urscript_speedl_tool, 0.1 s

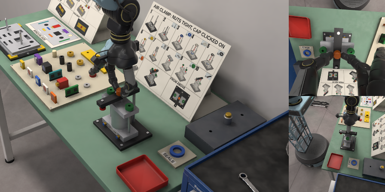R -47 800 1117, 0 100 0, -60 0 80, 20, tips 0 -21 175, 30 119 162, 0 21 177, -30 119 162. Base. Camera 981, 2 60 80, 100 -4 0

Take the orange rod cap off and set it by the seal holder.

speedl(in_tool([0.003, 0.003, -0.037, 0.00, 0.00, 0.00]), a=5)
rq_move(249)
set_thumb([0.000, 0.021, -0.007])
set_index([0.000, -0.033, 0.024])
set_middle([0.000, -0.028, -0.013])
set_ring([0.000, -0.033, 0.024])
set_base([0.000, 0.000, 0.00])
